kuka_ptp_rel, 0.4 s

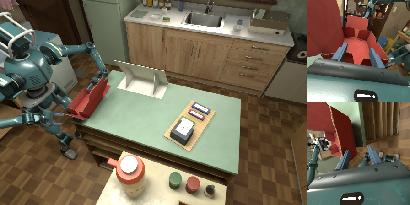R joints 95 81 -109 128 -73 37 -147, 383 -191 950, 26 66 -70, 10 -74 -66, 53. L joints 54 65 -79 100 -15 52 -111, 408 140 943, 0 -99 -14, -100 0 -6, 65. Torso joints 386. Base. Camera 1269 -648 1945, -25 62 -74, 93 37 -1

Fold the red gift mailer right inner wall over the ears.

R: PTP_REL {A1 3.80, A2 -9.33, A3 -0.28, A4 -3.48, A5 0.85, A6 -0.04, A7 1.46}
R: GRIP(66.8)
L: PTP_REL {A1 -0.29, A2 -0.30, A3 -0.79, A4 -0.22, A5 0.15, A6 0.02, A7 1.90}
L: GRIP(43.7)
